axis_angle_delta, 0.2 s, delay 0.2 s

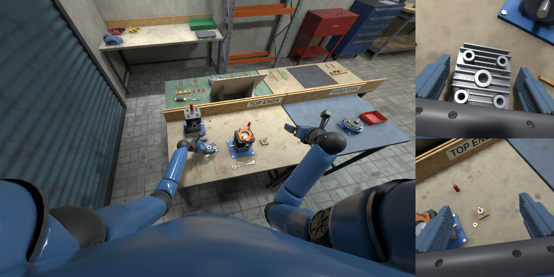R 521 -437 323, 78 -12 -62, -16 -99 0, 94. L 587 -10 40, 39 -65 -65, -85 -52 0, 94. Base. Head 0 56. Camera 102 0 851, 56 0 -83, 0 -100 0

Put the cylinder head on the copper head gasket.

right position: 0.0 0.0 0.0
left position: -0.1 0.0 -2.0; rotation: 0.44 -0.34 0.83 0.1
base: 0.0 0.0 0.0
head: -0.1 0.0
